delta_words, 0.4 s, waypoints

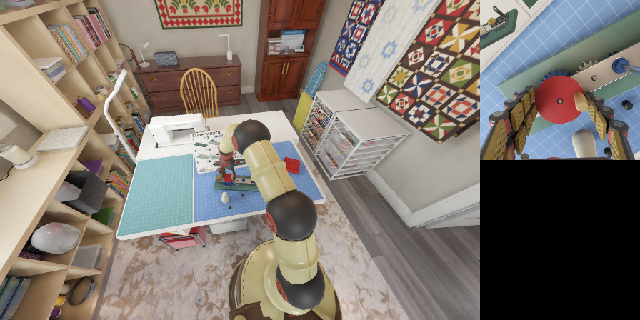R -75 904 606, 0 100 0, 88 0 -48, 69. Camera 988, 0 77 64, 100 0 0

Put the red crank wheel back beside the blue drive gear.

R down 3 near 3 tipaway 0 close 10
